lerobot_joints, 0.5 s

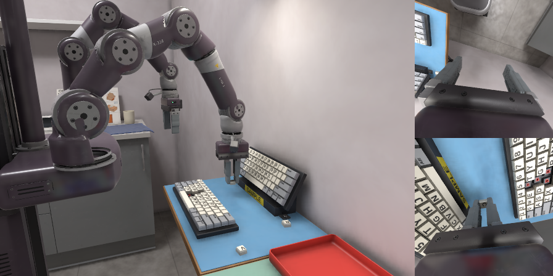R joints -7 37 18 94 -1 31 -67, 475 -142 55, 1 -1 -100, -96 28 -1, 17. L joints -2 1 29 107 0 42 2, 382 178 177, 0 0 -100, 0 100 0, 94. Torso joints 698. Base. Camera 67 -816 369, 42 88 -22, 90 -44 -2
{"right_j1.pos": -6.6, "right_j2.pos": 36.6, "right_j3.pos": 18.1, "right_j4.pos": 94.1, "right_j5.pos": -0.7, "right_j6.pos": 30.9, "right_j7.pos": -66.7, "right_grip.pos": 18, "left_j1.pos": -1.9, "left_j2.pos": 1.2, "left_j3.pos": 29.3, "left_j4.pos": 107.4, "left_j5.pos": -0.1, "left_j6.pos": 42.1, "left_j7.pos": 2.0, "left_grip.pos": 100, "t1.pos": 698.0, "forward.pos": 0.0, "left.pos": 0.0, "turn_left.pos": 0.0}

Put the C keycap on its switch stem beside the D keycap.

{"right_j1.pos": -8.3, "right_j2.pos": 28.2, "right_j3.pos": 22.0, "right_j4.pos": 104.0, "right_j5.pos": 0.2, "right_j6.pos": 26.1, "right_j7.pos": -4.4, "right_grip.pos": 14, "left_j1.pos": -1.9, "left_j2.pos": 1.2, "left_j3.pos": 29.3, "left_j4.pos": 107.4, "left_j5.pos": -0.1, "left_j6.pos": 42.1, "left_j7.pos": 2.0, "left_grip.pos": 100, "t1.pos": 698.0, "forward.pos": 0.1, "left.pos": 0.0, "turn_left.pos": 0.0}
